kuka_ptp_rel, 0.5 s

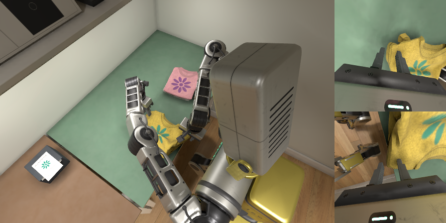R joints 102 28 -110 143 -101 76 23, 253 -84 813, 13 1 -99, 99 3 13, 35. L joints 94 -17 -118 30 -54 87 -45, 505 -71 818, -20 -1 -98, -98 -4 20, 30. Torso joints 300. Base. Camera 137 228 1595, 31 -41 -86, -81 -58 -2

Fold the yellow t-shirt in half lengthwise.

R: PTP_REL {A1 -2.73, A2 -0.75, A3 -2.63, A4 -0.83, A5 -4.58, A6 -0.61, A7 0.95}
R: GRIP(30.0)
L: PTP_REL {A1 -2.40, A2 -0.55, A3 -0.60, A4 -1.42, A5 -0.85, A6 -1.22, A7 -0.71}
L: GRIP(26.8)
